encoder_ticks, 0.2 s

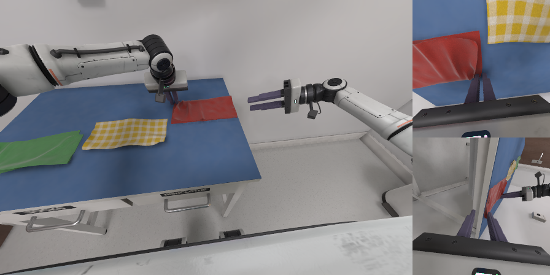R joints 54 57 -57 68 138 -62 -2, 592 -255 776, 34 85 -40, 0 43 90, 36. L joints 98 16 -103 75 74 -68 65, 649 67 778, 47 1 -88, -1 100 0, 9. Torso joints 185. Base. Head -7 52. Camera 145 -9 1148, 62 -7 -78, -12 -99 0
2668,2693,1399,2824,3615,1341,2027,36,3158,2225,881,2897,2895,1270,2784,9,185,0,0,2048,1969,2635

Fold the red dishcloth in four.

2680,2675,1404,2800,3602,1317,1988,36,3157,2225,881,2896,2896,1271,2783,10,185,0,0,2048,1971,2635
